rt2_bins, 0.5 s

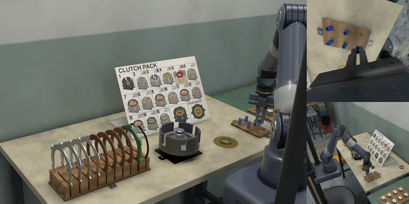R 399 -271 67, 0 -1 -100, -83 -55 0, 12. Base. Camera -586 985 749, 76 -54 -38, -56 -83 5

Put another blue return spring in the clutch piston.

0 133 219 154 128 128 128 255 128 128 128
